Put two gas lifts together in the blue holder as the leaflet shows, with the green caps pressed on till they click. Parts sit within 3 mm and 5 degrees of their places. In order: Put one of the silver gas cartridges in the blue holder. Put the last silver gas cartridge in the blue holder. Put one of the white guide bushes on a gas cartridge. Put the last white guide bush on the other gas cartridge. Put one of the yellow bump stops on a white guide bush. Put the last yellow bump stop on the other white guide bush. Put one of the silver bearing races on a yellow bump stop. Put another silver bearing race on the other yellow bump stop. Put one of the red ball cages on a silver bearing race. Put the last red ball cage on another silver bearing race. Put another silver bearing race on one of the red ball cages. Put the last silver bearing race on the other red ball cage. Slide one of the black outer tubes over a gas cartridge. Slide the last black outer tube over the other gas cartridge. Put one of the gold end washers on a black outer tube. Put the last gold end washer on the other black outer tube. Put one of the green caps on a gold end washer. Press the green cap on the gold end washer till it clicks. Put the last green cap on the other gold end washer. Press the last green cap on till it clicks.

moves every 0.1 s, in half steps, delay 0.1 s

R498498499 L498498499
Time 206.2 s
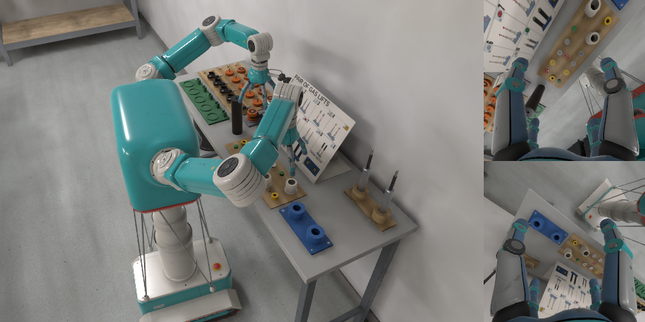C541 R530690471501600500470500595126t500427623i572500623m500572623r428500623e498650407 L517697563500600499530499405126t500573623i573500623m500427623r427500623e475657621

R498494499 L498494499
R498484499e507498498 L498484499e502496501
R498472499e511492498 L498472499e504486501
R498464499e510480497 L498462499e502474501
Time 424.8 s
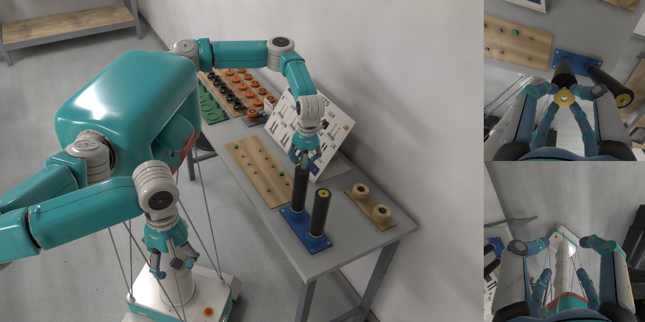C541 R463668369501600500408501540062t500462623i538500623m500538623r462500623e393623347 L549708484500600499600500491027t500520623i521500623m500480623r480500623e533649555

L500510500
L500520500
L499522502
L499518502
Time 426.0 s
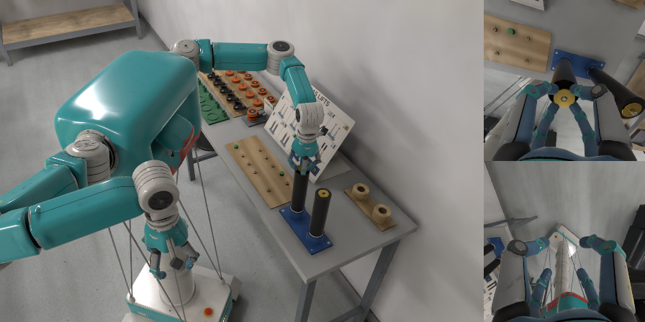C541 R463668369501600500408501540062t500462623i538500623m500538623r462500623e393623347 L549715484500600499600500491027t500521623i521500623m500480623r480500623e533652555

Lt500499500i499500500m500501500r501500500
Lt500502500i502500500m500498500r498500500
Lt500503500i503500500m500497500r497500500
Lt500504500i505500500m500495500r496500500
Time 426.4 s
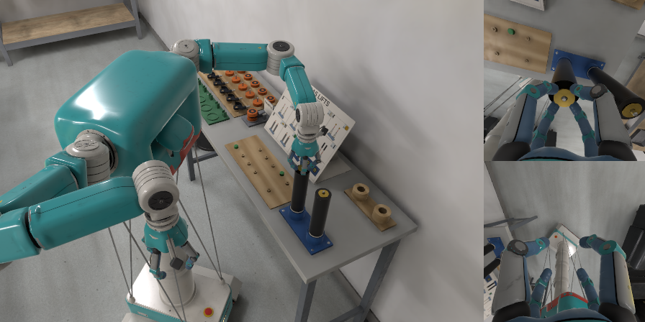C541 R463668369501600500408501540062t500462623i538500623m500538623r462500623e393623347 L550715484500600499600500491028t500521623i521500623m500480623r479500623e533652555

Lt500505500i505500500m500494500r495500500
Lr495500500
Lt500503500
Lm500498500
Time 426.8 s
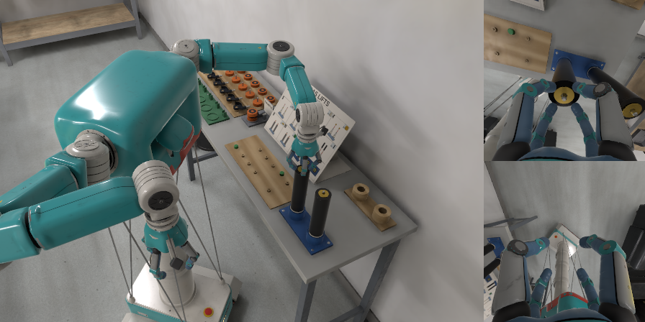C541 R463668369501600500408501540062t500462623i538500623m500538623r462500623e393623347 L550715484500600499600500491039t500526623i526500623m500474623r475500623e533652555

Li501500500
L497486501
L497466501
L493458512t500495500i495500500m500505500r504500500
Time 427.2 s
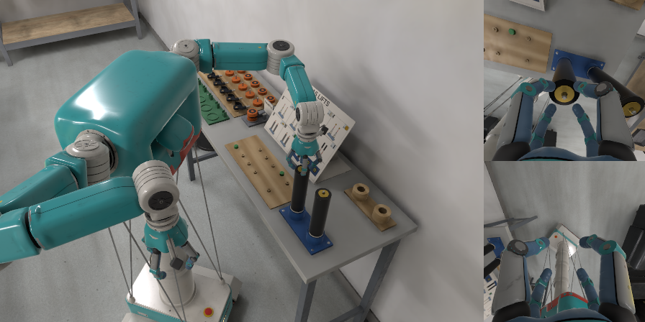C541 R463668369501600500408501540062t500462623i538500623m500538623r462500623e393623347 L550713484500600499600500491042t500528623i527500623m500472623r473500623e533652555

L484466532i495500500
L477484558t500495500m500505500
L472508577t500499500i498500500m500502500r501500500
L472532583t500498499i497500499m500504499r503500499
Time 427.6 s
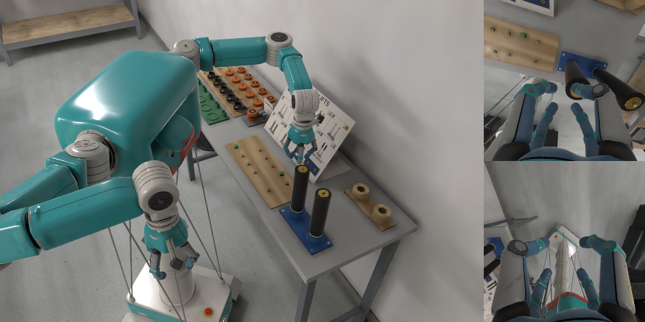C541 R463668369501600500408501540062t500462623i538500623m500538623r462500623e393623347 L546708493501600499600499491033t500523623i523500623m500477623r476500623e532648562

L474550582t500499500i499500500m500501500r502500500
L479560575t500498499i497500499m500503499r503500499e478516566
L485568571
L491574565t500498499i497500499m500503499
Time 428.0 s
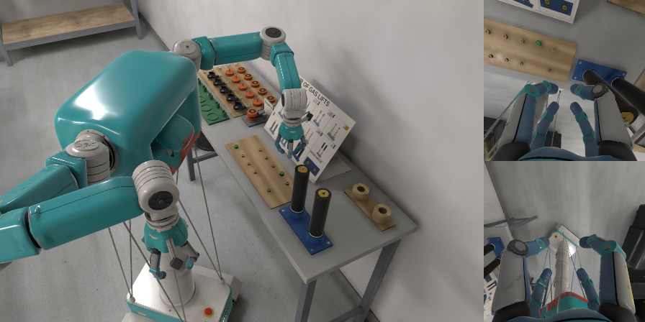C541 R463668369501600500408501540062t500462623i538500623m500538623r462500623e393623347 L541720510501600499600499491029t500521623i521500623m500479623r478500622e528651579

L495580560t500501501i501500501m500499501r500500501
L499582555
L502584552m500498501
L503584550
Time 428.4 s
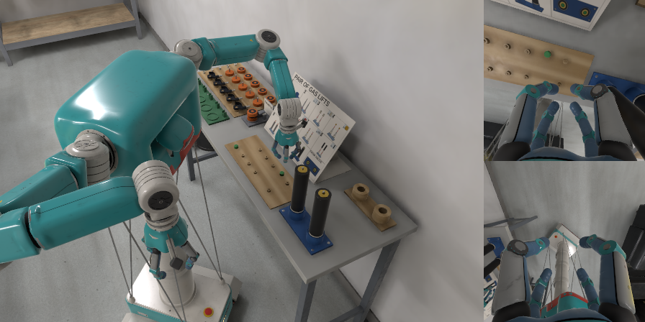C541 R463668369501600500408501540062t500462623i538500623m500538623r462500623e393623347 L541738523500600499600500491029t500522623i521500623m500479623r478500623e523658588

L506586549
L504580546500500500500
L501570543e488526509
L500554536
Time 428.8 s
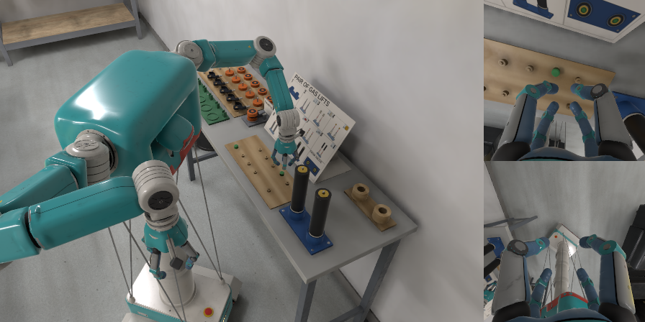C541 R463668369501600500408501540062t500462623i538500623m500538623r462500623e393623347 L542756533500600499600500491030t500522623i521500623m500478623r478500623e519666592

L497538526
L496520518
L499506508
hold
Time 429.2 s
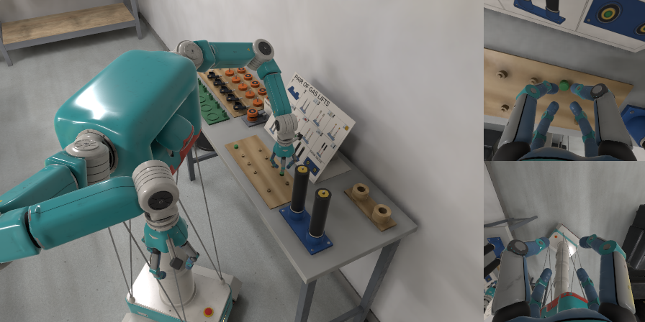C541 R463668369501600500408501540062t500462623i538500623m500538623r462500623e393623347 L542764538500600499600500491030t500522623i521500623m500478623r478500623e518669594

L498498499
hold
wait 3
L500512500
L497526501
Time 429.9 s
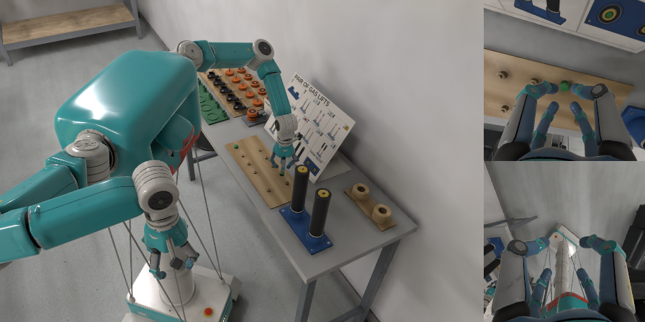C541 R463668369501600500408501540062t500462623i538500623m500538623r462500623e393623347 L542764538500600499600500491030t500522623i521500623m500478623r478500623e517669594

L497532501
L497530501t500495500i496500500m500505500r504500500
L497524501i495500500r505500500
L498516499t500495500i495500500m500505500r505500500
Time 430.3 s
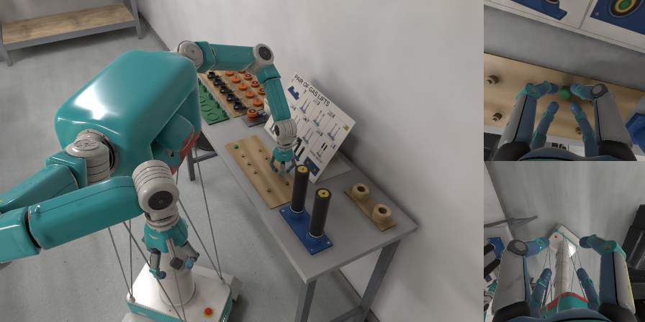C541 R463668369501600500408501540062t500462623i538500623m500538623r462500623e393623347 L541771538500600499600500492029t500521623i521500623m500479623r479500623e517674592

L500506500t500495500i494500500m500506500r505500500
Lt500495500i494500500m500506500r505500500
Lt500495500i494500500m500506500r505500500
Lt500499500i494500500m500501500r506500500
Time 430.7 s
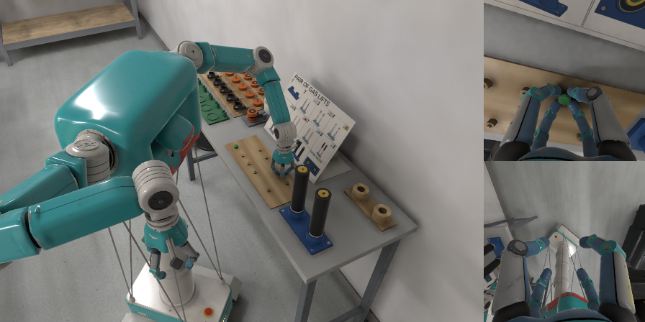C541 R463668369501600500408501540062t500462623i538500623m500538623r462500623e393623347 L541773538500600499600500491017t500515624i515500624m500485624r484500623e517675591

Lt500496498i494500497m500506497r505500497
Lt500492495i488500493m500513493r511500493
Lt500488493i483500489m500518489r517500489
hold
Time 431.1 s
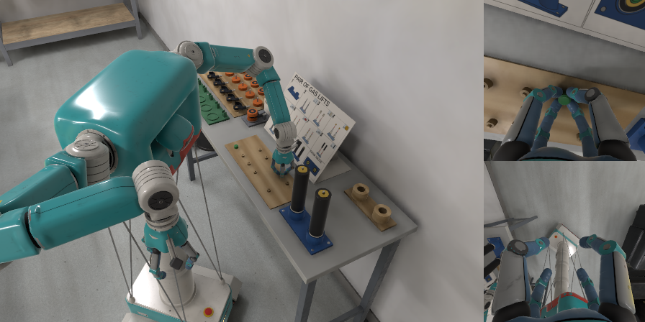C541 R463668369501600500408501540062t500462623i538500623m500538623r462500623e393623347 L541773538500600499600500492013t500513623i513500623m500487623r486500623e517675591

L498496499
L498482499m500516491r515500492
L501462498
L508436490
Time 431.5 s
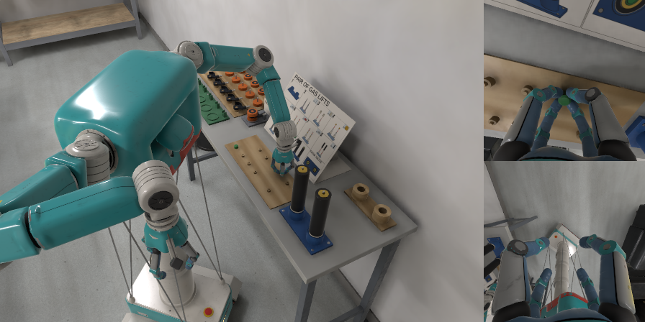C541 R463668369501600500408501540062t500462623i538500623m500538623r462500623e393623347 L541771538500600499600500492012t500513623i512500623m500487623r487500622e517675592

L516418480
L525412467e519456490
L532414459e522460480
L538416450e527464467
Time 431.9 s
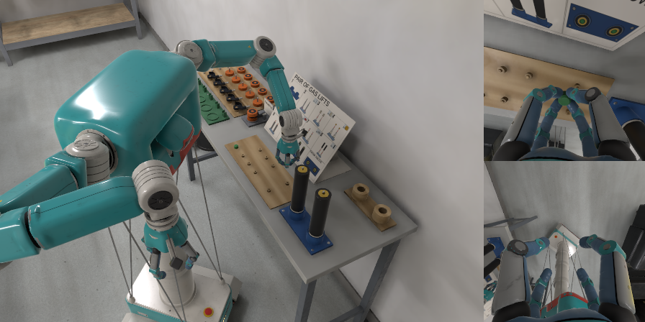C541 R463668369501600500408501540062t500462623i538500623m500538623r462500623e393623347 L546754533500600499600500491012t500513623i512500623m500487623r487500622e519666592

L538420442e528470459
L538424437
L537426435
L536428432
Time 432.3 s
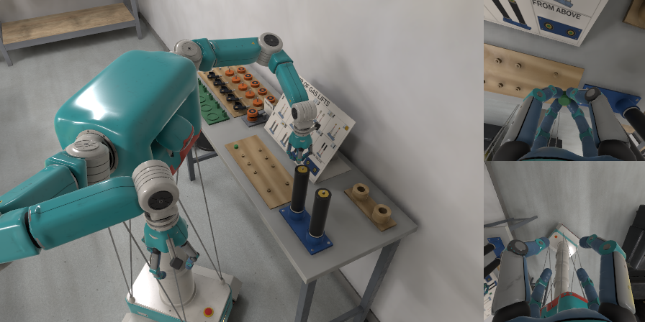C541 R463668369501600500408501540062t500462623i538500623m500538623r462500623e394623347 L554737520500600499600500491012t500513623i512500623m500487623r487500622e525659584

L534430430
L531434426
L526436422
L520440418
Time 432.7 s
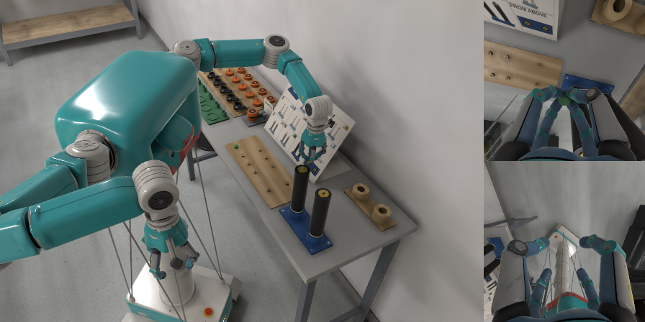C541 R463668369501600500408501540062t500462623i538500623m500538623r462500623e393623347 L562723504500600499600500491012t500513623i512500623m500487623r487500622e530655571

L516444414
L510450410
L503456405
L495464402
